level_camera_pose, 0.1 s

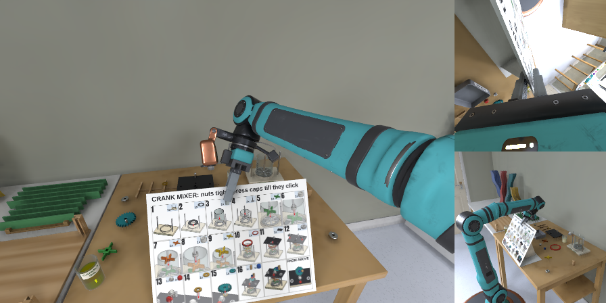R -1 350 415, -30 80 -51, 13 -50 -86, 13. Base. Camera 1393, 0 47 88, 100 1 0
R500587354470580449513450414013 B500500500

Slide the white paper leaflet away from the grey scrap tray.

R500587354470580449513450414034
